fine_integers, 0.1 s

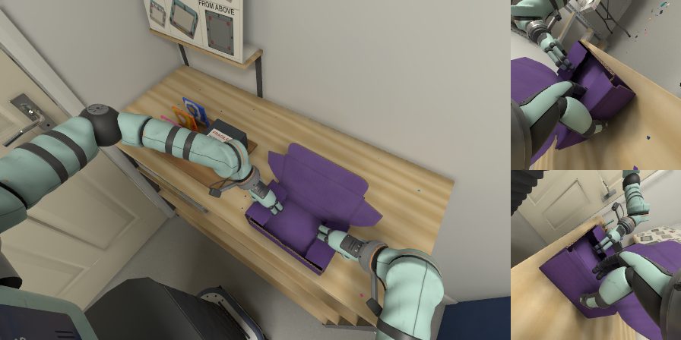R 503 -129 47, 19 22 -96, -9 97 20, 42, tips 13 13 104, 17 70 106, 3 66 105. L 478 60 20, 12 5 -99, -17 99 3, 24, tips 11 -23 103, 18 -61 103, 3 -59 103. Base. Camera 281 -133 646, 36 40 -84, 68 -73 -6
50331,-12936,4668,-1051,29228,3166,4245,1288,1315,10447,1741,7049,10554,310,6592,10500,47816,5979,2009,-2516,30110,578,2408,1090,-2310,10317,1754,-6067,10332,345,-5891,10313,0,0,0

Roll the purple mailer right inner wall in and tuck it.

50475,-13081,4282,-1299,29338,818,3372,1291,1863,10448,1741,6430,10540,312,6509,10500,47818,6123,1089,-2453,30134,432,912,1666,-5387,8969,1699,-4531,10077,343,-5878,10312,2,-11,-1
